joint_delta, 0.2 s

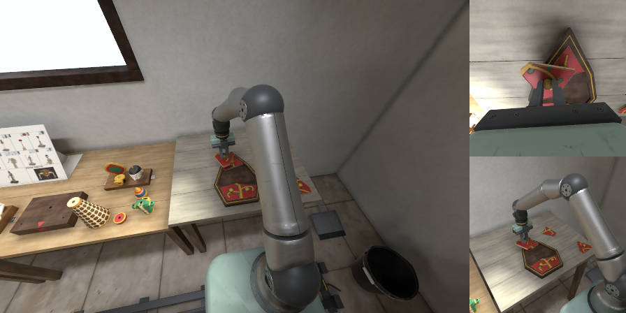R joints -3 44 9 88 -6 59 10, 579 95 97, -17 -1 -99, 6 -100 0, 16. Torso joints 503. Camera 10 137 732, 65 -11 -75, -17 -99 0

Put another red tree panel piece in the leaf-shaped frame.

R521475521553448480374484
